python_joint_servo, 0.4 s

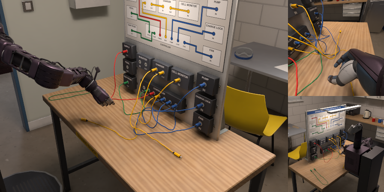R joints 62 76 -90 118 26 -74 171, 471 -373 928, 65 17 -74, -4 -97 -25, 15, tips 12 20 105, 13 59 105, 5 36 62, -9 34 55, -18 33 50. Torso joints 714. Base. Camera -143 -1439 1568, 55 71 -45, 79 -61 0
arm.servo_j([1.086, 1.321, -1.566, 2.059, 0.455, -1.292, 2.977])
arm.gripper.move(0.015)
arm.move_thumb(0.012, 0.020, 0.105)
arm.move_index(0.013, 0.059, 0.105)
arm.move_middle(0.005, 0.036, 0.062)
arm.move_ring(-0.009, 0.034, 0.055)
arm.move_little(-0.018, 0.033, 0.050)
torso.move(0.714)
base.move(0.000, 0.000, 0.000)

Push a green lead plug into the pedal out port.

arm.servo_j([1.087, 1.319, -1.566, 2.060, 0.455, -1.296, 2.977])
arm.move_thumb(0.013, 0.019, 0.105)
arm.move_index(0.012, 0.059, 0.105)
arm.move_middle(0.005, 0.036, 0.061)
arm.move_little(-0.017, 0.033, 0.049)
base.move(0.008, 0.089, 0.022)
